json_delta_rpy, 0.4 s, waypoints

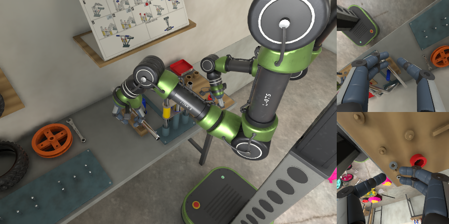R 343 -134 40, -7 -25 -97, 88 -46 6, 25, tips 0 -22 130, 12 20 131, -12 20 131. L 382 376 291, 0 0 -100, 69 72 0, 17, tips 0 18 145, 12 -17 147, -12 -16 146. Base. Camera -62 656 960, 44 -46 -77, -69 -72 4

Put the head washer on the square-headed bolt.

{"right": {"position": {"x": 2.7, "y": 4.2, "z": -9.3}, "rotation": {"roll": -2.7, "pitch": 4.7, "yaw": 16.7}, "grip": 0.19, "thumb": {"thumb_x": 0.0, "thumb_y": 0.0, "thumb_z": 0.1}, "index": {"index_x": 0.0, "index_y": 0.1, "index_z": 0.2}, "middle": {"middle_x": 0.0, "middle_y": -0.1, "middle_z": 0.1}}, "left": {"position": {"x": -2.4, "y": 16.7, "z": 1.4}, "rotation": {"roll": 0.0, "pitch": 0.1, "yaw": 3.6}, "thumb": {"thumb_x": 0.0, "thumb_y": 0.3, "thumb_z": 0.1}, "index": {"index_x": 0.0, "index_y": 0.1, "index_z": 0.1}, "middle": {"middle_x": 0.0, "middle_y": -0.8, "middle_z": 0.3}}, "base": {"forward": 0.1, "left": -0.2, "turn_left": 0.0}}
